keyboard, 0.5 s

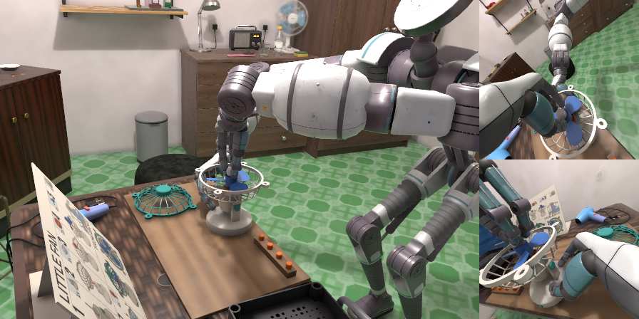R -18 566 984, 36 54 -76, -90 0 -43, 27, tips 23 25 153, 23 90 155, 9 54 90. L 3 435 938, 1 100 -2, 30 -2 -95, 27, tips 21 -34 153, 34 -82 155, 9 -82 154. Base. Camera 1338, 2 40 91, 100 -5 0

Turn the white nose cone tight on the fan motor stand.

R> x2 L> d1 w1 q39 thumb 0 1 0
